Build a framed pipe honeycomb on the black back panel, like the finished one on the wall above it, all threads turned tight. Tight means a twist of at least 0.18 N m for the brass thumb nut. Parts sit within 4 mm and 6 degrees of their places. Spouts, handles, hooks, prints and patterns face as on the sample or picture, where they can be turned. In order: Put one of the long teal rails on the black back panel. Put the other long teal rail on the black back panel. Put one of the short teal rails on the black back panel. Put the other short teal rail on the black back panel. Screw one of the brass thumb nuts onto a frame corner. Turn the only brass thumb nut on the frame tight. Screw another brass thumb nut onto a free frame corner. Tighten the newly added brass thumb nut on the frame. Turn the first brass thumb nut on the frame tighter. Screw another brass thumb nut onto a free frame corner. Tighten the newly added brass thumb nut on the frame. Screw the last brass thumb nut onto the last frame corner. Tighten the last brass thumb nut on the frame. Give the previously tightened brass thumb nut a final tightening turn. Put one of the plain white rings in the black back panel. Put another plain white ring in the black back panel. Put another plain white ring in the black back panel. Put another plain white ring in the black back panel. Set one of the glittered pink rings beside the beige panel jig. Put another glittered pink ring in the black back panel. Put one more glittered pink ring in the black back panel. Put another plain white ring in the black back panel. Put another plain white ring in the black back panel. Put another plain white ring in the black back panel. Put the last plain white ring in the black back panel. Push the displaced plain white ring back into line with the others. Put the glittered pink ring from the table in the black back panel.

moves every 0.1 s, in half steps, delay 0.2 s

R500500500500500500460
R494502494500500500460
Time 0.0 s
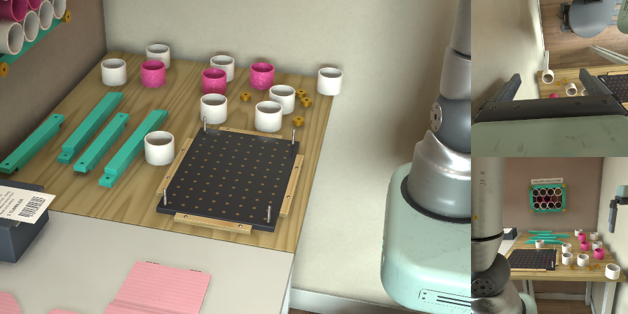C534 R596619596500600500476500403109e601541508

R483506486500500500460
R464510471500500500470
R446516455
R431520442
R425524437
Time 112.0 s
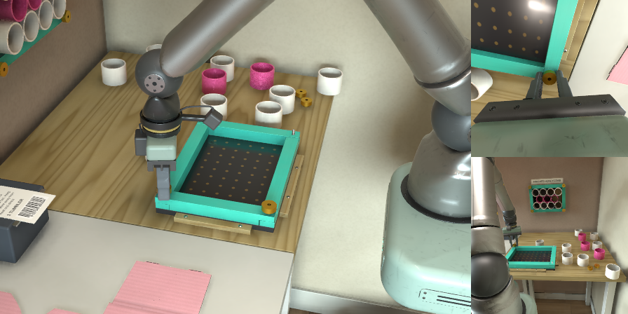C534 R476677490500600500473500404025e544560480

R500502500500618500500
R500502500500618500500e497512456
R500502500500618500500
R501502499500618500500
R500502500500618500500
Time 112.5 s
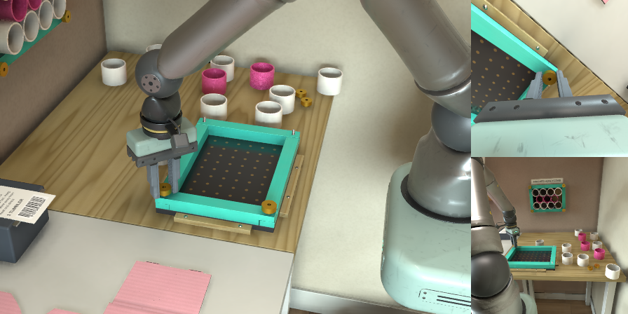C534 R476677490500600500404500471025e543562470

R500502500500618500500
R500502500500616500500
R500502500500616500500
R500502500500618500500
R500502500500606500500e495526456
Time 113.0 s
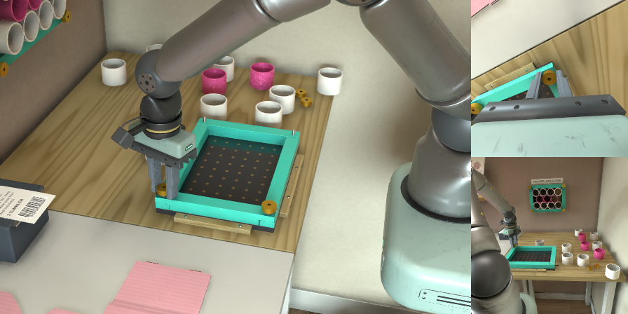C534 R476677490500600500440500580025e543567459

R500500500500564500500
hold
hold
R500500500500500500510
hold
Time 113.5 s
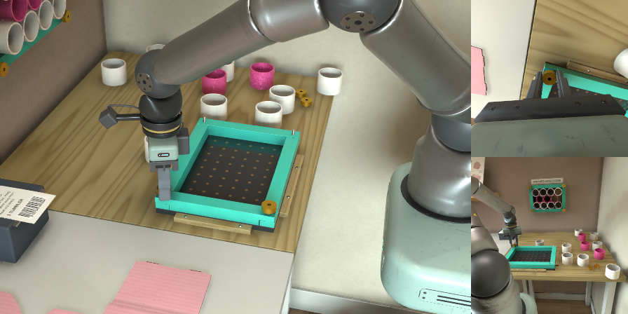C534 R476677490500600500487500599025e542570453

hold
R500502500500470500500
R500502500500424500500
R500500500500396500500
R500498500500388500500
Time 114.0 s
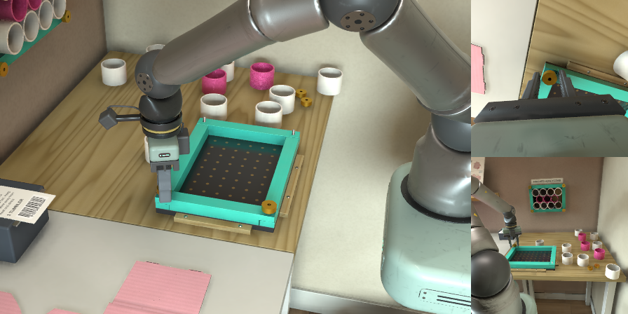C534 R476678490500600500461500592035e542568456

R500498500499386499500
R500500500499386499500
R500500500500388500500
R500500500500388500500
R501500501500388500500
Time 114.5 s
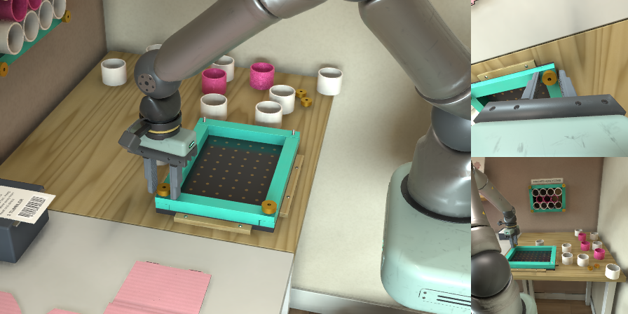C534 R476677490500600500402500520035e543563467

R500500500500388500500
R500500500499388499500e501494531
R500500500499388499500
R500500500500388500500
R500500500500388500500
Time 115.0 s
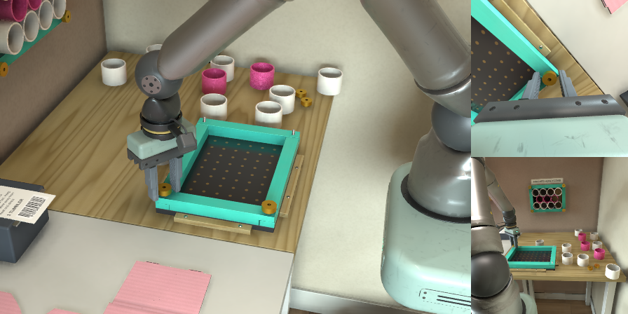C534 R476677490500600500443500418035e544561477

R500500500500388500500
R500500500499388499500
R500500500499386499500
R500500500500386500500
R500500500500388500500
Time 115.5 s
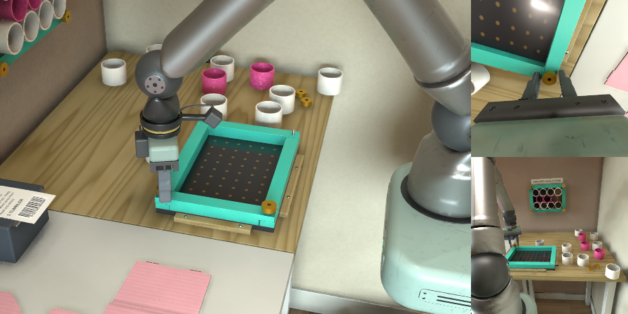C534 R476677490500600500535500406035e544559487

R500500500500388500500
R500500500500388500500
R501500501499388499500e499500530
R500502500499388499500
R499500499499388501500
